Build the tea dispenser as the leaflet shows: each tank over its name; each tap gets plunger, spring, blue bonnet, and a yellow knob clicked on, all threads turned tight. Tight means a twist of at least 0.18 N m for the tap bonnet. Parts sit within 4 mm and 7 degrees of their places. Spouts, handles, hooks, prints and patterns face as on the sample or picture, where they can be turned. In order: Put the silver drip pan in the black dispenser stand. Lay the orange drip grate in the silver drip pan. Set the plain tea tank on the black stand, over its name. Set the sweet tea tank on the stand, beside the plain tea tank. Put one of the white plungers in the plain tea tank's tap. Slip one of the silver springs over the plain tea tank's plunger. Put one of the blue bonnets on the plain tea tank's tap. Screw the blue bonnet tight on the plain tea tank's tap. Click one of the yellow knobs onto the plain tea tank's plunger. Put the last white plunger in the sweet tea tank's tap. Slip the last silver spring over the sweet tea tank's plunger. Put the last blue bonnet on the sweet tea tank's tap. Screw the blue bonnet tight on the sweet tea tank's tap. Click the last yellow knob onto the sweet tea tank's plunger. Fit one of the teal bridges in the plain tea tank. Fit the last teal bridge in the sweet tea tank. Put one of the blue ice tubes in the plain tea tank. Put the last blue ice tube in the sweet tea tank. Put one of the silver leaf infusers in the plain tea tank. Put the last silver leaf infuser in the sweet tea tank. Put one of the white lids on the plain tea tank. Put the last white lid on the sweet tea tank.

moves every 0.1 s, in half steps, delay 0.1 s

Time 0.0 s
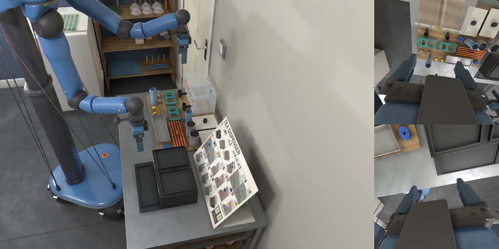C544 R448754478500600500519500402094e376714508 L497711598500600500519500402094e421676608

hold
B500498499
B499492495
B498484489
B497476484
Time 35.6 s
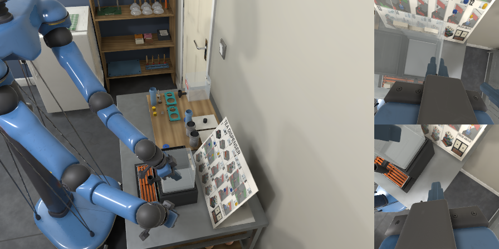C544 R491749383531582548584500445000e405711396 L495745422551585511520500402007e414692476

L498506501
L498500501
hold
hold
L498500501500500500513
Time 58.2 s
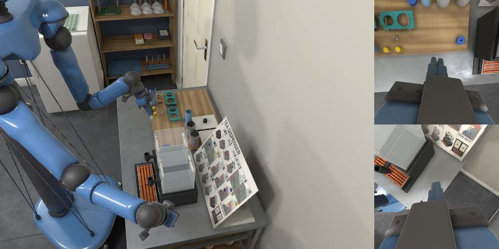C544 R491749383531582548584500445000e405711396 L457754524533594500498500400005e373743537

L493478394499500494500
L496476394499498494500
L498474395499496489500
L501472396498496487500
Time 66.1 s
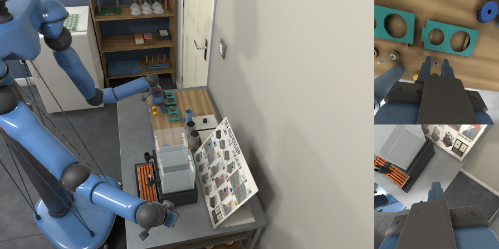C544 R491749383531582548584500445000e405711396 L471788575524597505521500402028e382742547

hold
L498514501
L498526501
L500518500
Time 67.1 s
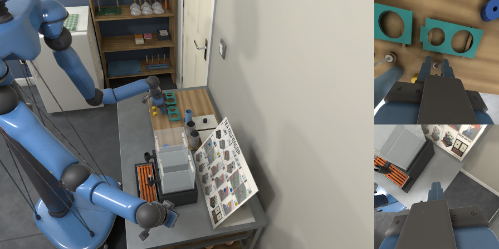C544 R491749383531582548584500445000e405711396 L471791575523597505521500402028e381742546

hold
hold
hold
L499488489
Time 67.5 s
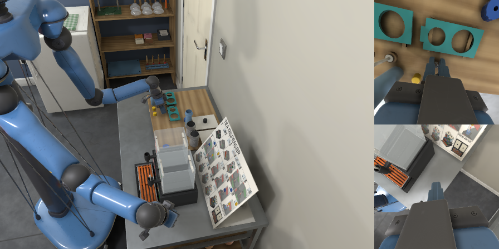C544 R491749383531582548584500445000e405711396 L471792575523597505521500402013e381742546

L499468471
L495448451499500498500
L494436431500500496500
L492438419503500492500
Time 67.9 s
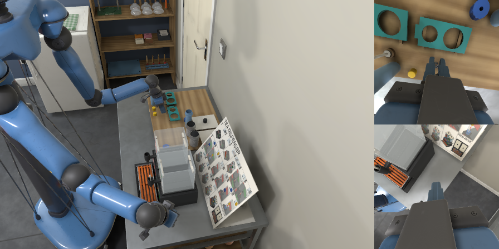C544 R491749384531582548584500445000e405711396 L470783567525597505521500402013e379742544

L491448408503500485500
L490458402502500481500
L490462400502500481500
L488466401503500485500
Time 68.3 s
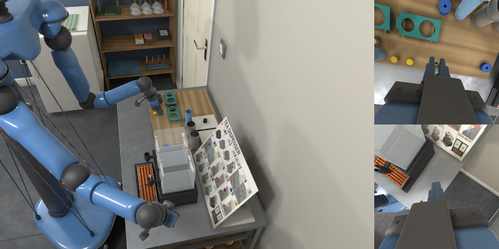C544 R491749383531582548584500445000e405711396 L468772546536593508521500402013e371744539

L485468400502500490500
L484468398499500494500
L482470399
L480472398499502503500
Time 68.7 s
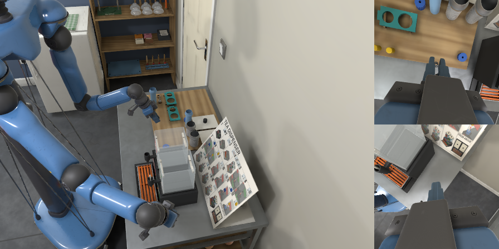C544 R491749383531582548584500445000e405711396 L465765524542590509521500402013e369744537

L480472398
L481472397498500505500
L483474396498500505500
L488474396498502505500
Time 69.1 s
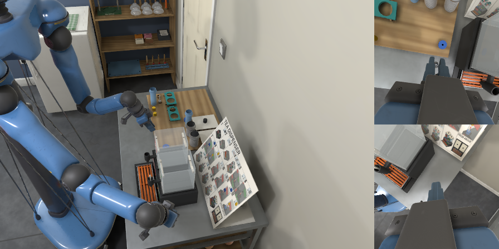C544 R491749383531582548584500445000e405711396 L460758501540591509521500402013e377742530

L492474396499500507500
L498476395497500508500
L503478395496502506500
L507478395497500508500
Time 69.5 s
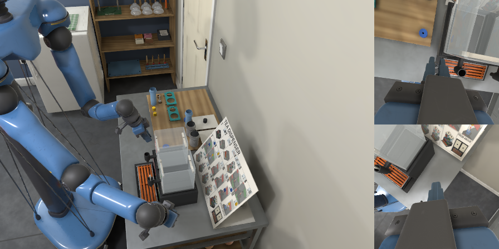C544 R491749383531582548584500445000e405711396 L459753478536593508521500402013e387737516

L512478395497500508500
L516480395497502508500
L522482397497502508500
L523480396497500508500
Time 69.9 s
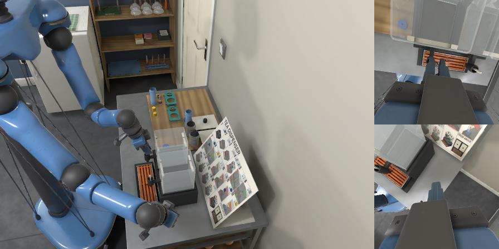C544 R491749383531582548584500445000e405711396 L462749454530595507520501402013e397727500

L523482399497500508500
L522484410496500506500
L517488433496500505500
L510492459497502504500
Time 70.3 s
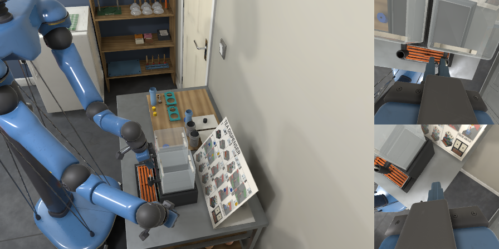C544 R491749383531582548584500445000e405711396 L467745433524597506521501402013e404713487

hold
L502498499
hold
hold
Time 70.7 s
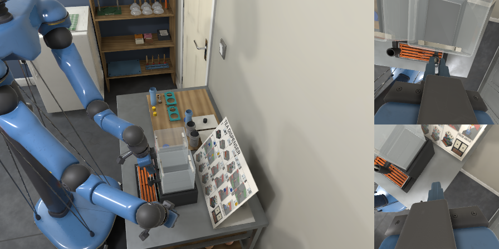C544 R491749383531582548584500445000e405711396 L468744430523597505520500402013e405711485

L497510499
L495522498
L496524500
L498522501
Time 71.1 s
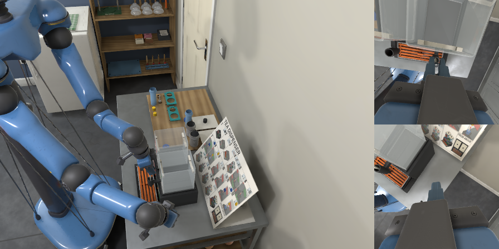C544 R491749383531582548584500445000e405711396 L467748429523597505520500402013e405712486

L498532501
L500542500
L500536500
L500522500
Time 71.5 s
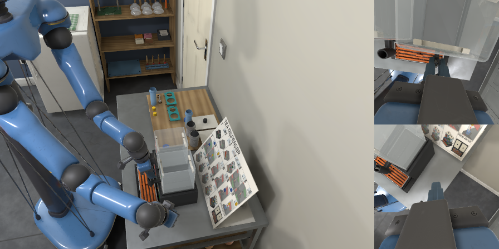C544 R491749383531582548584500445000e405711396 L467755429523597505520500402013e404714487

L500510500
hold
hold
L498498501500500500510
hold
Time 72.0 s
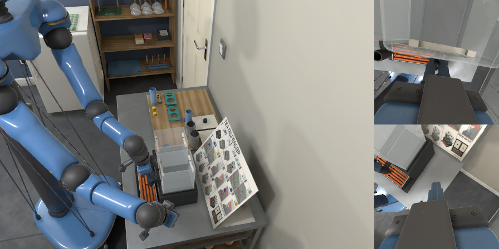C544 R491749383531582548584500445000e405711396 L467757429523597505520500402013e403714487

L500500500
hold
L500494500
L496472502
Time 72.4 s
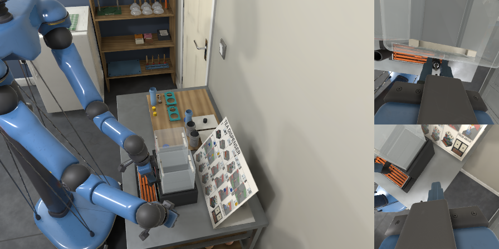C544 R491749383531582548584500445000e405711396 L467757429523597505520500402023e403714487

L493444504499500498526
L505420513500498496500
L524410526502498495500
L546412537503500492500
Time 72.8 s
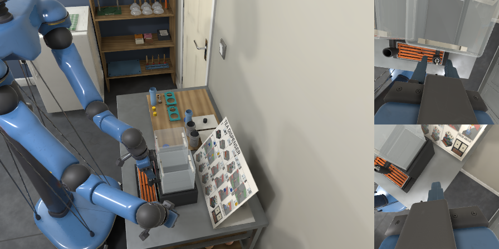C544 R491749383531582548584500445000e405711396 L468744431526597505521500402049e405712486

L560422543502500490500
L566428547504500489500
L568430551504500489500
L568434555502500490500
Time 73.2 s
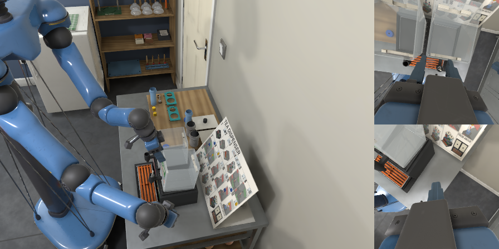C544 R491749383531582548584500445000e405711396 L481726441533594507521500402049e413707488

L566442563503500492500
L562456574502500495500
L561470581
L556488588
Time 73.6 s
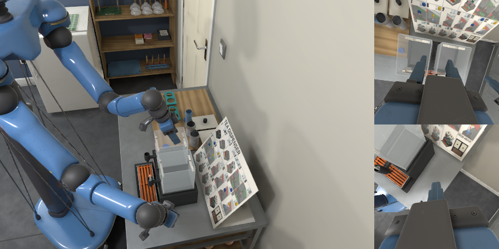C544 R491749383531582548584500445000e405711396 L496715456537593508521500402049e422703494

L548502594499500503500
L540518596499500507500
L535528595499500507500
L529538593499500507500
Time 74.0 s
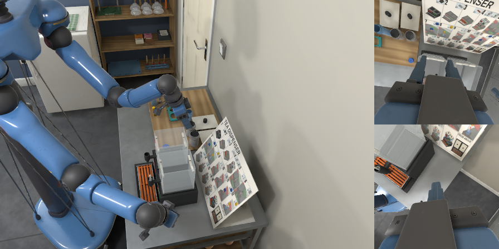C544 R491749383531582548584500445000e405711396 L506717477534594507520500402049e427706506

L521546590497500508500
L507560584497498508500
L496570576498498505500
L482582558500500504500
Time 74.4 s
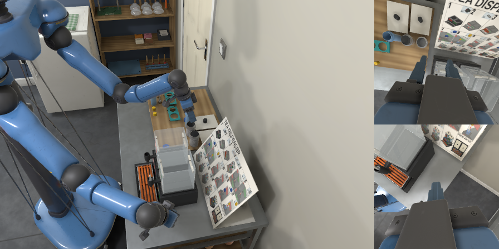C544 R491749383531582548584500445000e405711396 L510729496528596505521499402049e426713517

L467588541
L456592524
L450590512
L445590503501500497500
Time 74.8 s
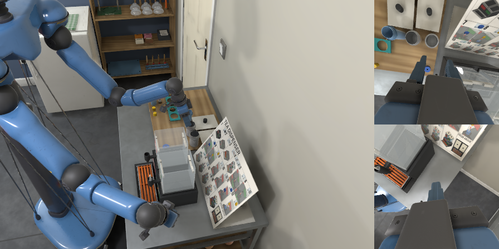C544 R491749383531582548584500445000e405711396 L502749504527596505521500402049e414725523

L444590499
L444590499501500497500
L444590499501500497500
L443590498
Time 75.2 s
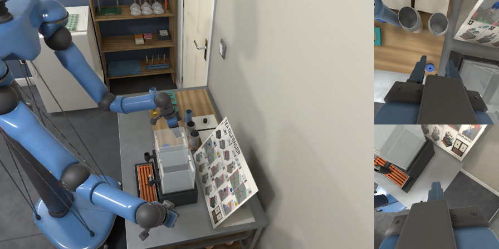C544 R491749383531582548584500445000e405711396 L490769505529596506521500402049e398735526

L445586499501500497500
L457568499
L470548499
L484524499
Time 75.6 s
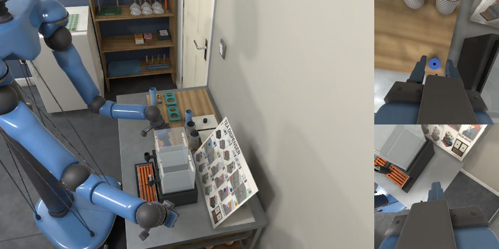C544 R491749383531582548584500445000e405711396 L479786504530595506521500402049e387740529

hold
hold
L501510502
L501522502
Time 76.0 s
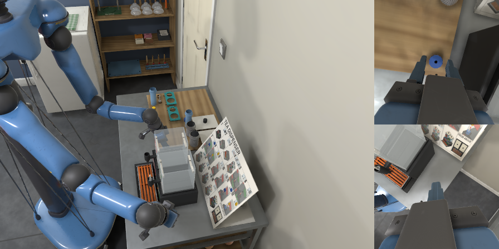C544 R491749383531582548584500445000e405711396 L478788504530595506521500402049e386740530

L501524502
L501520502
L500510500
hold
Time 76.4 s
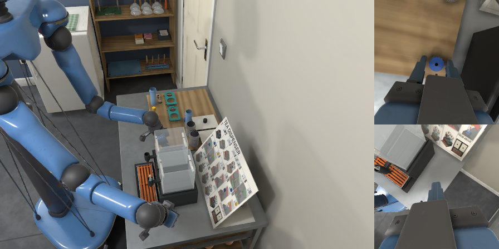C544 R491749383531582548584500445000e405711396 L478793505530595506521500402049e386740530

hold
hold
L498500501500500500481
hold
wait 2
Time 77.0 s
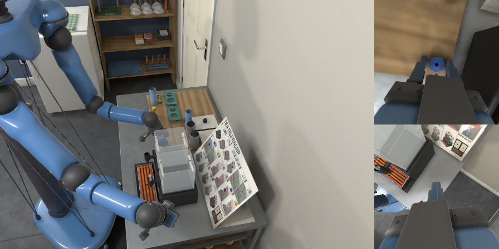C544 R491749383531582548584500445000e405711396 L478793504530595506521500402037e386740530

hold
hold
L487490497
L466474490
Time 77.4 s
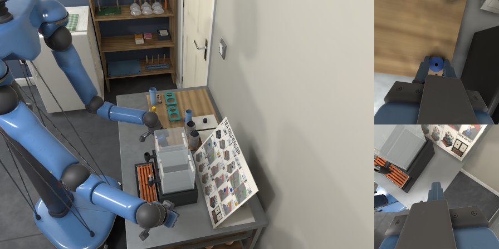C544 R491749383531582548584500445000e405711396 L477792504530595506521500402034e385740530

L443458484
L426446477
L421438468499500498500
L428434456501500497500
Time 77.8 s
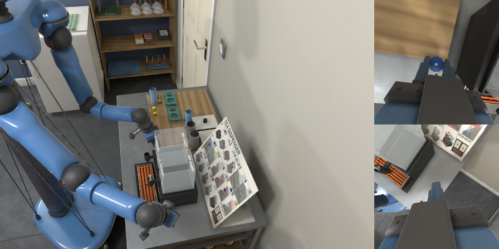C544 R491749383531582548584500445000e405711396 L462781499531595506521499402034e375743532

L439436441502500495500
L448440428501498493500
L450448420503498492500
L444460416503498492500
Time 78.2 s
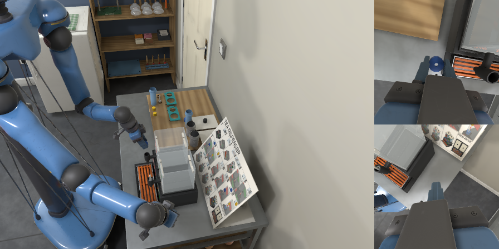C544 R491749383531582548584500445000e405711396 L450768484537593508522500402034e373743529

L439472415501496493500
L436480414501494493500
L453482412500490496500
L482474408499482498500
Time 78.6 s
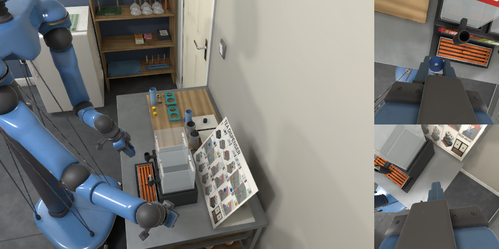C544 R491749384531582548584500445000e405711396 L437762465541590511527500404034e373741520

L518468412496474502500
L552466422496468506500
L571466432496466509500
L579464440493466508500
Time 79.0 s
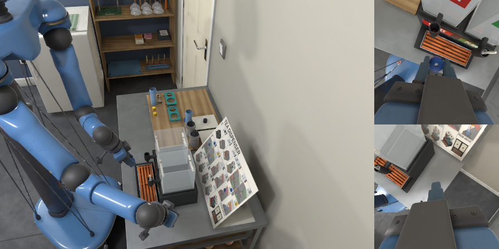C544 R491749383531582548584500445000e405711396 L446755447534592519549500413034e386731499

L580464441492466506500
L578464442495468507500
L569468449495472507500
L553476459496478505500
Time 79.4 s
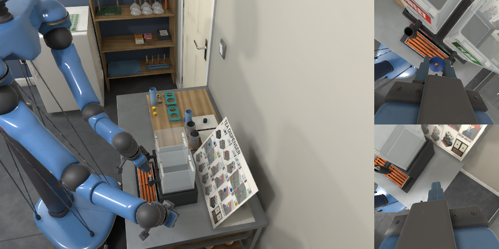C544 R491749383531582548584500445000e405711396 L463748435524595523569500427034e402712484

L535486476496486502500
L513494491
hold
hold
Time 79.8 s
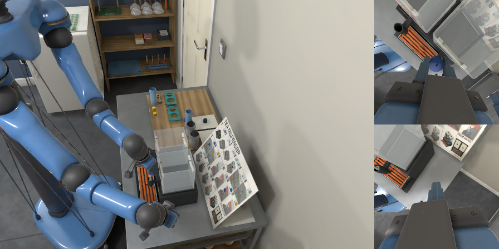C544 R491749383531582548584500445000e405711396 L467746432521595523573500432034e407705480

hold
hold
L493504490
L487510484
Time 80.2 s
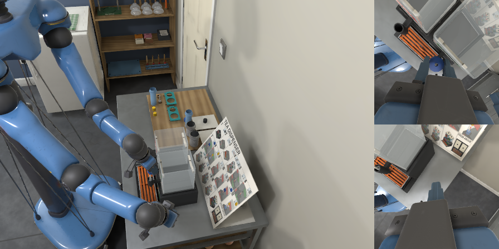C544 R491749383531582548584500445000e405711396 L467746431521595523573500432034e406705480

L490518489500498500500
L495524496
L500524500500500500500
L499520503
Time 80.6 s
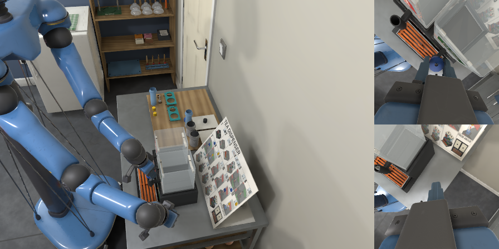C544 R491749383531582548584500445000e405711396 L465751429521595523573500432034e406705479

L500512500
hold
hold
L498498501
hold
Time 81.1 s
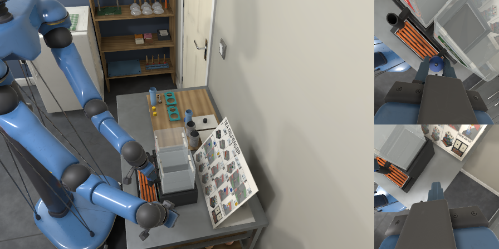C544 R491749383531582548584500445000e405711396 L465753429521595523573500432034e405705480

hold
L501508502
L500518500
L500520500
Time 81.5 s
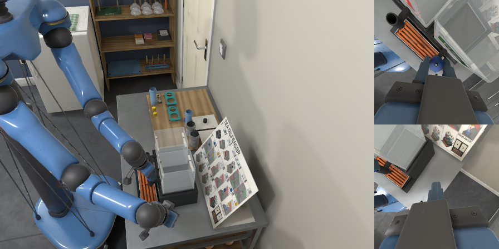C544 R491749383531582548584500445000e405711396 L465755429521595523573500432034e405705480

L500514500
L498510501
L498506501500502500500
L500504500500514500500
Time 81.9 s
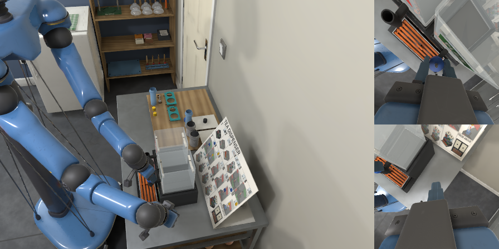C544 R491749383531582548584500445000e405711396 L465757429521595523573500432034e405706480

L500500500500530500500
L500500500500548500500
L499500498500560500500
L499500498500566500500
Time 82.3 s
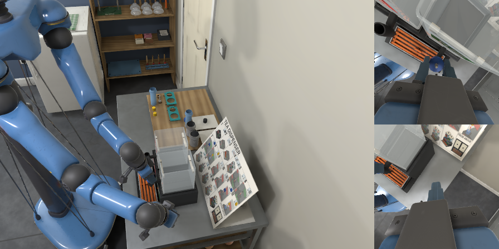C544 R491749383531582548584500445000e405711396 L466758429528595514546500411034e402713484

L502500499500568500500
L500500500500568500500
L499500498500566500500
L499500498500566500500
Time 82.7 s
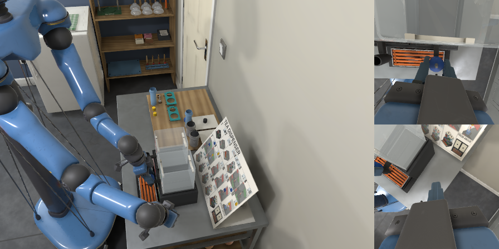C544 R491749383531582548584500445000e405711396 L465758429531595499496500400034e399720491

L499500498500568500500
L499500498500568500500
L499500498500564500510
L500500500500552500500
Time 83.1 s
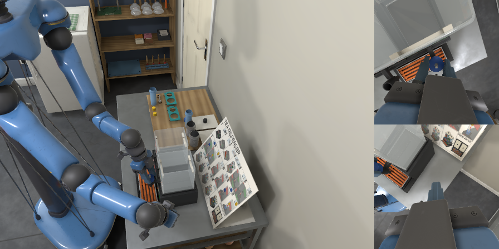C544 R491749383531582548584500445000e405711396 L465758428527595483448500415034e399723496

L500500500500534500500
L500500500500502500500
L500500500500470500500
L500498500502444499500
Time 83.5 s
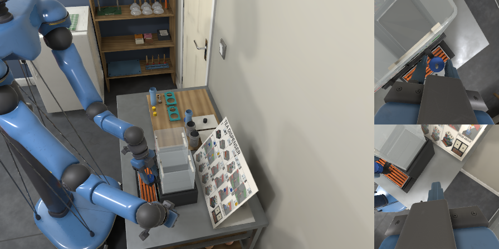C544 R491749383531582548584500445000e405711396 L466758428526595482444499417044e399724496

L501498502502426499500
L501498502500420500500
L501500502500418500500
L499500503500418500500
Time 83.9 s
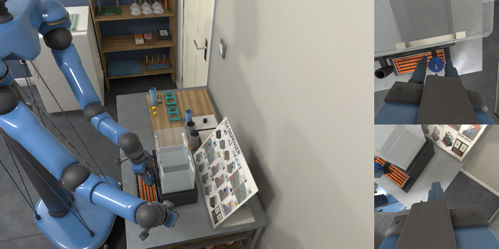C544 R491749383531582548584500445000e405711396 L466758429531595500500500400044e399719490

L499498503500418500500
L499498503500418500500
L499498503499420498500
L499498503499420498500
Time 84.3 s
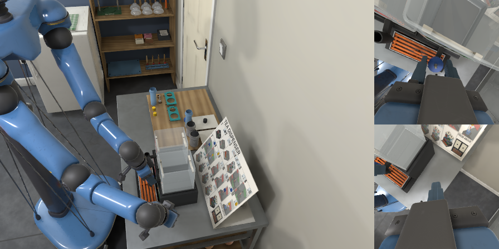C544 R491749383531582548584500445000e405711396 L466758429525595519559500419044e403710482

L499498503500422500485
L499498503498436501500
L498498501498456501500
L498500501500490500500
